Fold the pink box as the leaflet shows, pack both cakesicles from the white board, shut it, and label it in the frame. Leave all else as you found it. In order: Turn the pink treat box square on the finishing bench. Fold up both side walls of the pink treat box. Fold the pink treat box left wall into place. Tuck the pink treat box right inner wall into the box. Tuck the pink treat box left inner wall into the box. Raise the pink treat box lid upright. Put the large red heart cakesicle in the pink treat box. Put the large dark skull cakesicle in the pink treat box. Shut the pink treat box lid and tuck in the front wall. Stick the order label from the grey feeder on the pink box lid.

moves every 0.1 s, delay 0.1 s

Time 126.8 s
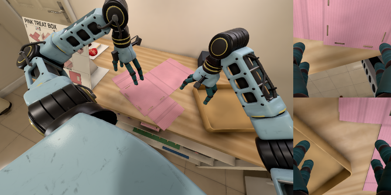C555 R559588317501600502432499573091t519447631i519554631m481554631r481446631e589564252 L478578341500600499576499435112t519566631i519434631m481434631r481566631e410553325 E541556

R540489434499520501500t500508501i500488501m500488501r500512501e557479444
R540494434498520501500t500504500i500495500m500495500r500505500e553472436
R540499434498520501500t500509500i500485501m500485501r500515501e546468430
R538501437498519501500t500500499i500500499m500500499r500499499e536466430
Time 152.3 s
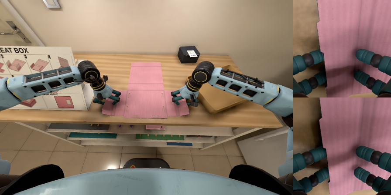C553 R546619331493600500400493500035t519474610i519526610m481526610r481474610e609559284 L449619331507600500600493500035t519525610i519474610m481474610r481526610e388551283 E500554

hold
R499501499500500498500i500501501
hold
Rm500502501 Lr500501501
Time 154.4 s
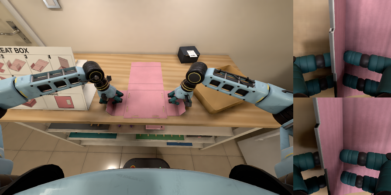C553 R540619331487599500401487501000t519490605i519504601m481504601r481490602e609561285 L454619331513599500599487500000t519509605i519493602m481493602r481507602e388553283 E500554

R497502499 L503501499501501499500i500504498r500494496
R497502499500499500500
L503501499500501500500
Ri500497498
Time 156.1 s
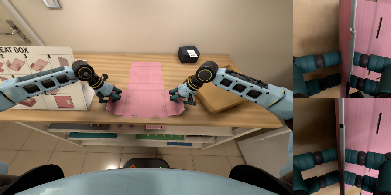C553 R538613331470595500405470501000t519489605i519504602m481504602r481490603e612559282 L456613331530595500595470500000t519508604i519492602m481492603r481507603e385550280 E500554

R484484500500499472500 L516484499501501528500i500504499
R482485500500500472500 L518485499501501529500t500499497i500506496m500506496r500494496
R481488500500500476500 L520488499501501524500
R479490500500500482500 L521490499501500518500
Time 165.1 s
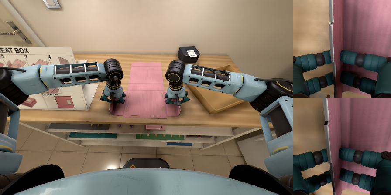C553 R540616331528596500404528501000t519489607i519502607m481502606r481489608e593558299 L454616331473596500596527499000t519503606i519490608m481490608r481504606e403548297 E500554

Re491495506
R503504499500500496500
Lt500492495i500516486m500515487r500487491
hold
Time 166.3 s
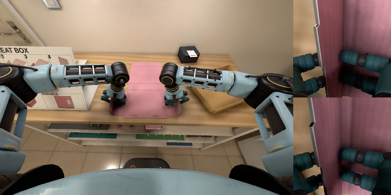C553 R540618330535594499406535501005t519484608i519506606m481506606r481485608e590557300 L453618331465594500594535499005t519507606i519486608m481486608r481507606e406548298 E500554

R497496498500500503500t500488504i500520503m500523503r500488503 L503496499500501497500t500518503i500488502m500488503r500517503
R497493498500500505500t500491505i500517505m500521505r500491504 L503493499500500495500t500515505i500490504m500489505r500518505
R497491499500500507500t500494503i500516505m500519504 L503491499500500494500t500514505i500492504m500492504r500513505
R497491499500500507500t500499501i500512504m500514503 L502491499500500493500t500509504r500506503
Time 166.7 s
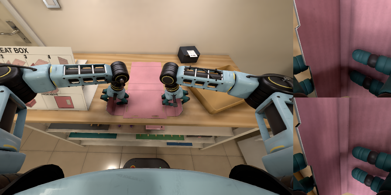C553 R539616330530595500405530502039t519472613i519527611m481527612r481473612e592557299 L455616331470595500595530499038t519527611i519473612m481473612r481527611e405548297 E500554

R497491500500500507500i500509503m500505502 L502490499500500493500
R497490499500500507500i500508501m500501500 L503490499500500492500t500505501
R497490499500500507500i500502499m500499499 L503489499500500493500t500501500e493495495
R497489499500500508500t500495504i500505503m500505504r500494505 L503490499500500493500t500504503i500494505m500494505r500506505e493495495
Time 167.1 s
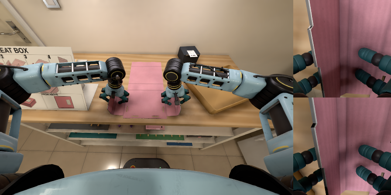C553 R538614330523597500403523501042t519472613i519530614m481529613r481472612e595556297 L455614331477597501597523499042t519530614i519472613m481472613r481528612e401547295 E500554

R495489499501500510500t500486515i500517517m500518518r500482519 L505489499500500490500t500513513i500481518m500481518r500519518
R493489499501500512500t500481517i500515516m500516517r500484517 L508489499500500487500t500518517i500484517m500484517r500516517
R490488499500500514500t500486512 L510488499499500485500
R489488500500500515500i500506504m500506504r500493504 L511488499499500485500i500494504m500494504r500506505
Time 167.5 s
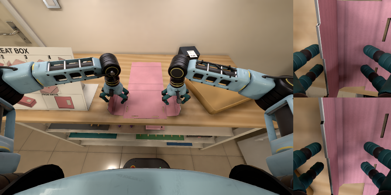C553 R536610330512599500401512501073t519455628i519544628m481544629r481456629e598556295 L458610331489599501599511499073t519545629i519456629m481456629r481544628e397547292 E500554

R489488499500500516500 L511488499499500485500r500504502
R489488500501500516500 L511488499500500485500
R492491499500500512500 L508491499500500488500
R495495499500500507500
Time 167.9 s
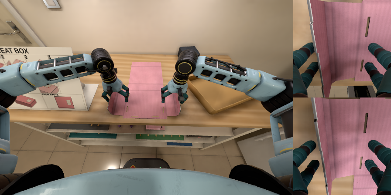C553 R531606330493600500400493502081t519452631i519549631m481548631r481451631e602556292 L462606331506600500600494498081t519548631i519452631m481452631r481548631e394547289 E500554

hold
hold
hold
hold
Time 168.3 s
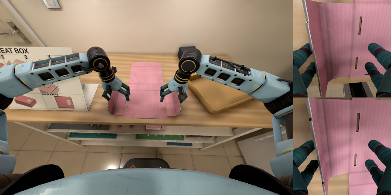C553 R530606330489599500401489501081t519452631i519549631m481548631r481451631e602556292 L463606331511599500599489498081t519548631i519451631m481451631r481549631e393548289 E500554

R499507499500500499500 L502507498
R497514499 L504514498500500501500
R496520500 L505520499
R495520500500500499500 L505520500500500502500
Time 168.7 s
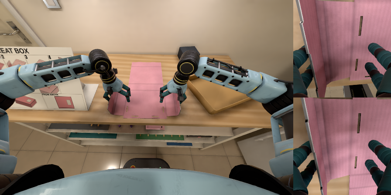C553 R530610330490600500400490501081t519452631i519549631m481548631r481451631e601558292 L464610331510600500600490498081t519548631i519451631m481451631r481549631e394549290 E500554

R492515499 L508514499
R489506499 L512507498
R488498499 L513498498
R488493499 L512493498
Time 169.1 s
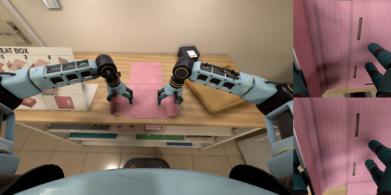C553 R527613330491600500400491501083t519450631i519549631m481548631r481450631e599560294 L467613331508600499600492499084t519548631i519449631m481449631r481549631e397550292 E500554

R488492499r500502500 L513491499
R485492499 L514492499i500505501m500504501
R482493499t500505501r500505500 L518494499m500505501
R478496500i500495500m500495500r500508501e484497511 L521496499i500508501m500508501
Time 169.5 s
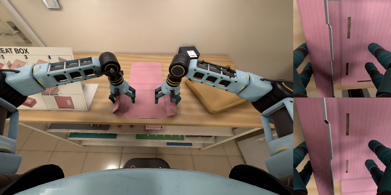C553 R523610331492600500400492501087t519446630i519549631m481548631r481446630e595559297 L471610332508600500600492499088t519548631i519444630m481444630r481549631e400549294 E500554

R476498500t500511502i500489501m500489501r500514502 L524498499i500512502m500511502
R481499500t500513501i500483500m500484500r500518502 L520499499i500513502m500513502
R505498499t500508500i500490500m500490500r500512501 L497499499500500498500i500513501m500512501e495497497
R528499498501500502500i500496500m500496500r500509501 L474500499501500497500i500513501m500513501
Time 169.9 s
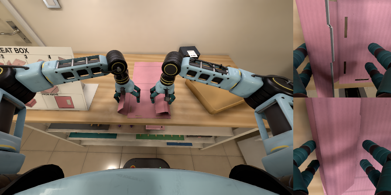C553 R517609331492600500400492502064t519455631i519535631m481535631r481456632e592558299 L476609331508600499600492499083t519548631i519449631m481449631r481549631e404549297 E500554

R531499497t500504500i500501499m500501498r500505500 L470500498501500497500i500511501m500511501
Ri500502497m500502496 L480499498i500502500m500501500
R507499499500500501500t500493500i500514500m500516500r500491499 Li500495500m500495500
R502500500i500516500m500514501 Li500494500m500494500
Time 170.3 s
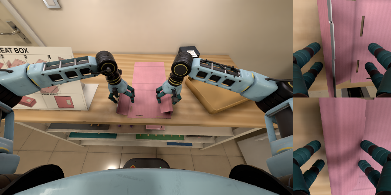C553 R525609330490599501401490501065t519457631i519539630m481539629r481459632e599558295 L468609331510599500599490498076t519548631i519457631m481456631r481549631e397548292 E500554

Rm500510502 Li500495500m500495500
Ri500504501
hold
Ri500498500
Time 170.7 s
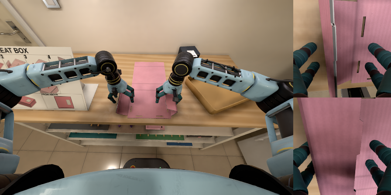C553 R525609330489599500401489502082t519451631i519550631m481549631r481452631e599558294 L468609331510599500599490498080t519548631i519452631m481452632r481549631e397548292 E500554

R501500499500500499500
R504504500500500492500 L502502499
R507508500500500484500m500499500 L503504499
R506510499500500484500 L504506499500500501500
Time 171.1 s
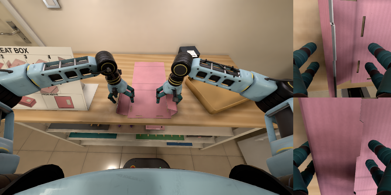C553 R526610331497600500400497501081t519451631i519549631m481549631r481452631e596558296 L469610331510599500599490498080t519548631i519452631m481452632r481549631e397549292 E500554

R503511499500500489500 L504506500
R501508499500500495500 L504506500500500501500
R500504499500500498500 L505506499
L508505499
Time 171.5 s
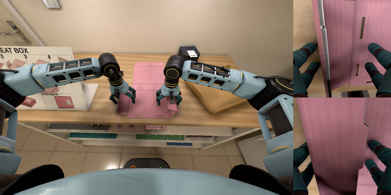C553 R528613331507600500400507501081t519451631i519549631m481549631r481452631e593558298 L470612331509600500600491498080t519548631i519452631m481452632r481549631e399549293 E500554

L512503499
L514498499
L515493498
R501501499 L516491499
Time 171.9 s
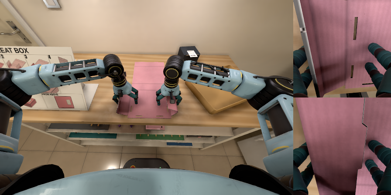C553 R528613331507600500400507501081t519451631i519548631m481548631r481452631e593558298 L474612331509600500600491498082t519548631i519450631m481450631r481549631e402550296 E500554

L517491499500500500500m500501500
Rm500501500 L519492499i500502500
L521494499m500502500
L522496499i500503500m500503500
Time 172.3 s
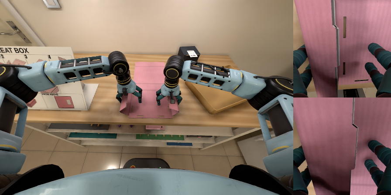C553 R528613331507600500400507501081t519451631i519549631m481548631r481451631e593558298 L480609331509600500600491499084t519548631i519449631m481449631r481549631e406549298 E500554

R500501499m500502500 L521498499i500504500m500504500
L515499498i500505501
L506501498i500506501m500505500
L483501499500500499500
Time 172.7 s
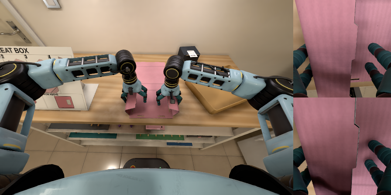C553 R528613331507600500400507501081t519451631i519549631m481548631r481451631e593558298 L485609331508600500600492498082t519548631i519450631m481450630r481549631e410549301 E500554

Ri500500501m500503500 L461499500500500498500i500505501m500504501
L458485500500500496500
L470469500500500495500m500500501
Rm500501500 L485456500500500495500i500499500m500498500
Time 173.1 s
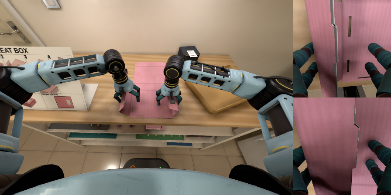C553 R528613331506600500400506501080t519451631i519548631m481550631r481451631e594558298 L474605331513599500599487498078t519548631i519454632m481454631r481549631e400548294 E500554

Rm500499500 L492453499500500495500t500496500i500503498m500504497r500495499
L491467499499500495500t500490490i500512485m500512486r500487487
Ri500501500 L487487499499500495500t500488487i500513485m500514485r500486486
Rm500499500 L483502500499500495500t500495491i500504491m500505491r500494491
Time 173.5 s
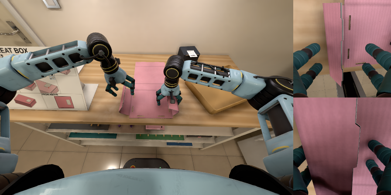C553 R528613331506600500400506501081t519451631i519548631m481549631r481451631e593558298 L470593331519598500598481499058t519538623i519464622m481464622r481537623e395545291 E500554

L482508500500500495500t500495493i500504494m500504494r500495493
L482510500500500495500t500498500i500501500m500501500r500498500
L483509499500500496500t500492498i500510497m500510497r500490497e486504485
L488507499500500497500t500499499i500502499m500503499r500498499e492501491
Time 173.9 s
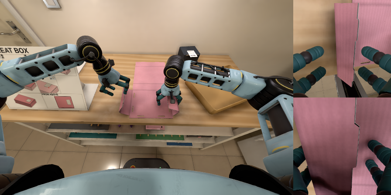C553 R528613331506600500400506501081t519451631i519548631m481549631r481451631e593558298 L464596332525597500597475499049t519533619i519468618m481468617r481532618e390547285 E500554

Lt500495497i500508497m500508497r500492497
Ri500502500 Lt500501498i500497499m500497499r500503499
Lr500503499
hold
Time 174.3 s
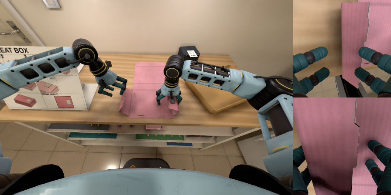C553 R528613331506600500400506501081t519451631i519548631m481549631r481451631e593558298 L463597332526597500597474498045t519532616i519470616m481470615r481530616e389547284 E500554

hold
R500502499 L493507499500500501500
R500504500i500502499 L487514499500500503500
L482520499500500504500
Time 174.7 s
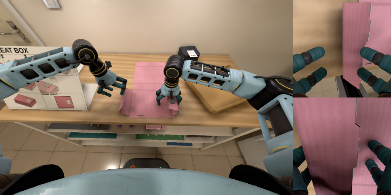C553 R528613331506600500400506501081t519451631i519548631m481549631r481451631e593558298 L461599332525597500597475498048t519532616i519468616m481468615r481532616e388547283 E500554

L482522499500499505500
L487526500500500505500
Ri500502500 L494528500500500505500
L501523500500500504500
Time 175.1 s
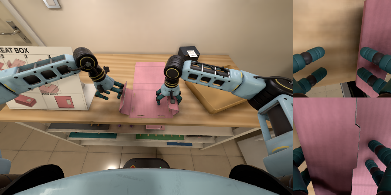C553 R528613331506600500400506501081t519451631i519549630m481549631r481451631e593558298 L456608332519598499598481499048t519532616i519468616m481468615r481532616e387550283 E500554

L507514500
Ri500502501 L510507499
Rm500500501 L512505499
L512505499
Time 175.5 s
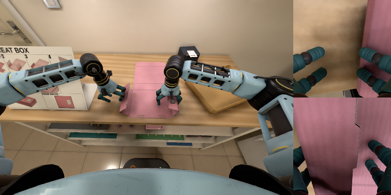C553 R528613331506600500400506501081t519451631i519548631m481548631r481451631e594558298 L459611332518598500598482499046t519530615i519468616m481468615r481530615e389551285 E500554

L511505499t500503501r500503501
L509505499
Rm500501500 L508505499t500504502r500504502
Ri500503500 Lt500505502r500505502
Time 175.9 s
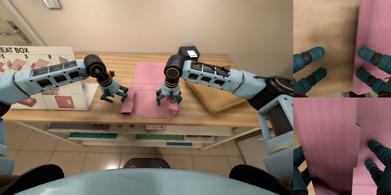C553 R528613331506600500400506501080t519451631i519548631m481548631r481451631e594558298 L461612332518598500598482499044t519528614i519468616m481468615r481529614e391552286 E500554

Lt500507502r500506502
Rm500502500 Lr500507503
Ri500504500 Lt500508503r500508503
Lt500508503r500508503
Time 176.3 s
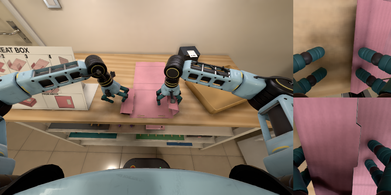C553 R528613331506600500400506501081t519451631i519548631m481548631r481451631e594558298 L462613332518598500598482499049t519533616i519468616m481468615r481532616e391552287 E500554

Lt500502500
hold
R500503499500500498500 Lr500502500
Lt500499499
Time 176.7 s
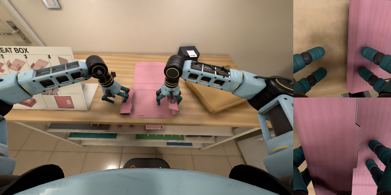C553 R528613331506600500400506501082t519451631i519549631m481549631r481451631e593558298 L462613332518598500598482499049t519533617i519468616m481468615r481534617e391552287 E500554

Lt500499499r500501499
Ri500502500
Lr500501499
L497498500
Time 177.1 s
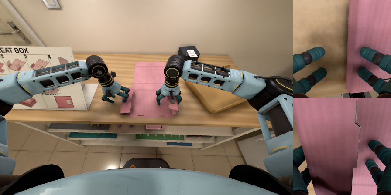C553 R528613331506600500400506501082t519451631i519549631m481549631r481451631e593558298 L462613332518598500598482499048t519532616i519468616m481468615r481532616e391552287 E500554

L493494500
Ri500501500 L488490500
L486488500
L491483500t500509511i500492512m500492512r500511513
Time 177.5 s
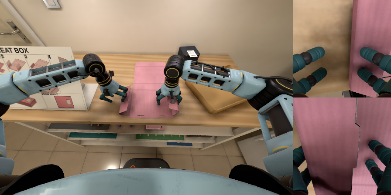C553 R528613331506600500400506501082t519451631i519549631m481549631r481451631e593558298 L459610332518598500598482499048t519532616i519468616m481468615r481532616e389551284 E500554

Rm500500499 L502475500500500502500t500509513r500511514
L511468499i500492510m500493510r500507511
L517465499500500503500t500504505i500495505m500495505r500508506
Rm500500501 L519471499500500503500t500508504i500491505m500491505r500508504e514486514
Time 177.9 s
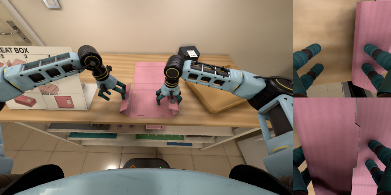C553 R528613331506600500400506501082t519451631i519549631m481549630r481451631e593558298 L461599332515599500599485499069t519543629i519458629m481458628r481545630e390548286 E500554

Ri500501500m500500501 L519483499500500503500i500493503r500506502e516488515
L520495499500500503500t500504501
L520501499500500503500
L519511499
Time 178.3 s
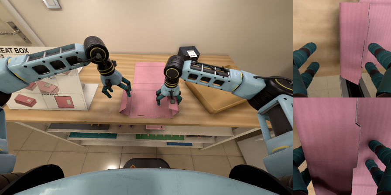C553 R528613331506600500400506501082t519451631i519549631m481549631r481451631e593558298 L467597332512599500599488499081t519548631i519452631m481451631r481549632e396545291 E500554

L514528499
L511540499500500501500
Rm500499500 L508542499500500502500
L510533499
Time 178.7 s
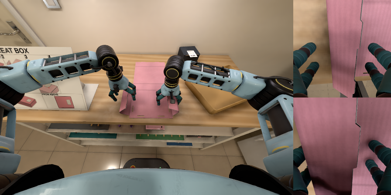C553 R528613331506600500400506501082t519451631i519549631m481549631r481451631e593558298 L472608332510600499600490499081t519548631i519452631m481451631r481549632e400549294 E500554

L513519499
L515506499
Ri500500501 L515496499
L515491499
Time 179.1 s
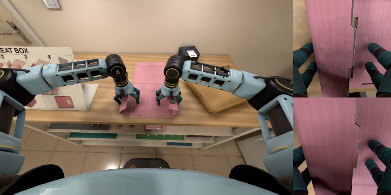C553 R528613331506600500400506501082t519451631i519549631m481549631r481451631e593558298 L476612332509600499600491499081t519548631i519452631m481451631r481549632e403551297 E500554

L516488499
Rm500499501 L518488499
L520489499
L521490499m500502500
